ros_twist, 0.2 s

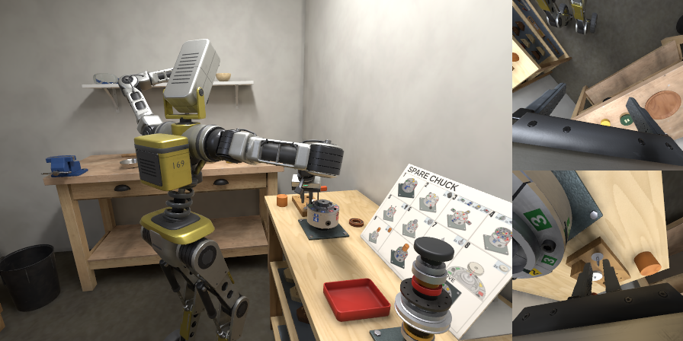R 372 -316 73, 37 16 -92, -39 92 0, 20. L 331 316 410, 0 0 -100, 0 100 0, 110. Base. Camera -552 -799 509, 74 60 -28, 62 -78 -3

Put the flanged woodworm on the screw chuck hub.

right_twist: {linear: {x: 0.027, y: 0.007, z: -0.065}, angular: {x: 0.00, y: 0.00, z: 0.00}}
right_gripper: {position: 0.020}
left_twist: {linear: {x: 0.000, y: 0.000, z: 0.000}, angular: {x: 0.00, y: 0.00, z: 0.00}}
left_gripper: {position: 0.110}
cmd_vel: {linear: {x: 0.000, y: 0.000}, angular: {z: 0.00}}
